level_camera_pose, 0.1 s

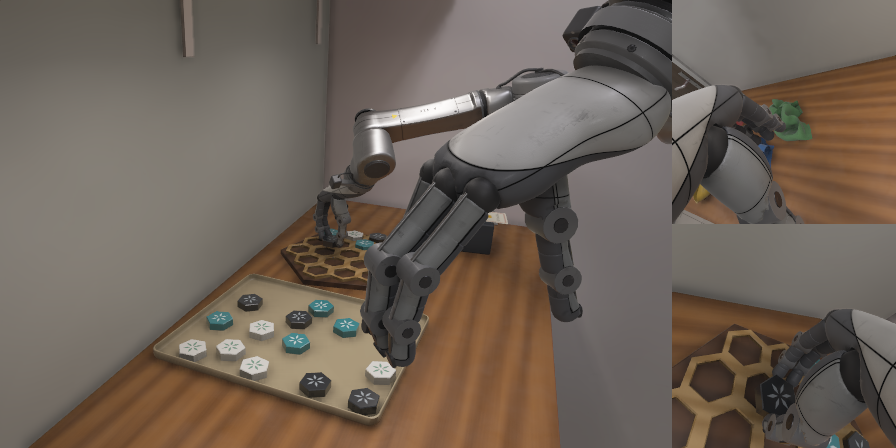R 11 456 1116, 0 100 -1, -56 1 83, 37, tips 14 25 134, 25 77 135, 7 78 135, -11 45 62. L 92 163 293, 0 100 0, 95 0 32, 104, tips 9 10 133, 25 -112 135, 6 -113 135, -11 -113 131. Base. Camera 514, 2 36 93, 100 -4 0
R503614529500600499444501583037t500500500i500500500m500500500r500500500 L523541323500600500595500532104t500500500i500500500m500500500r500500500 B500500500

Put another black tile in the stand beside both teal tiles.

R506615539500600500456500590022t501507499i499495499m500497499r500501500
